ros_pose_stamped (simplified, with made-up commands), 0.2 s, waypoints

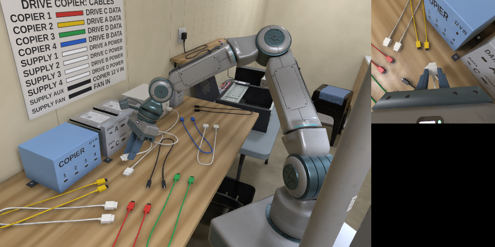R 431 360 64, -3 47 -88, 100 6 0, 22. Base. Camera -248 565 548, 76 -45 -47, -48 -88 6
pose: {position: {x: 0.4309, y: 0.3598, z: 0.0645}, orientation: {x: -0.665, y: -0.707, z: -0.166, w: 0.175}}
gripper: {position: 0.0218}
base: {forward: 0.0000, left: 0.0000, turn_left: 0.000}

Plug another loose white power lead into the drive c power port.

pose: {position: {x: 0.4399, y: 0.3481, z: 0.0699}, orientation: {x: -0.720, y: -0.651, z: -0.177, w: 0.162}}
gripper: {position: 0.0000}
